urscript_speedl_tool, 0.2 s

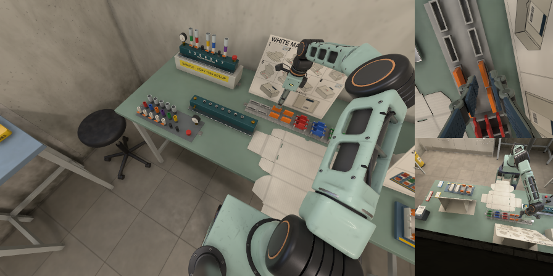R 376 625 584, 0 100 -1, 49 1 87, 24. Base. Camera 701, 0 86 51, 100 0 0

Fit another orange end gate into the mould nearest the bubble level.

speedl(in_tool([0.000, 0.001, 0.060, 0.00, 0.00, -0.02]), a=5)
rq_move(210)
set_base([0.000, 0.000, 0.00])
